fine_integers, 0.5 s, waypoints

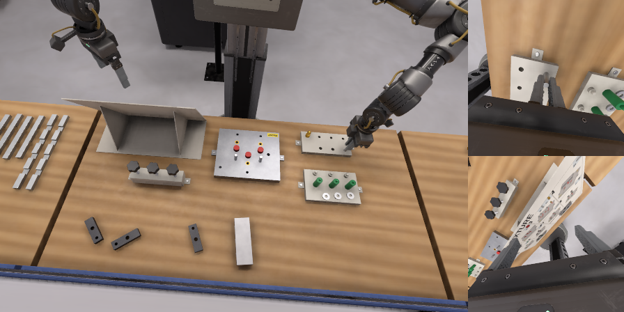R 431 -360 333, 0 0 -100, -56 -83 0, 110. L 386 466 56, 0 0 -100, 100 6 0, 11. Base. Camera 942 57 857, -48 -4 -88, -14 99 3
43076,-35977,33267,-30000,9278,-17,11000,38636,46604,5590,21486,22887,-27,1068,0,0,0

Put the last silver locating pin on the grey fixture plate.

43029,-36010,33279,-29996,9276,-24,11000,40595,38088,9254,21471,22891,-33,0,-10,3,1
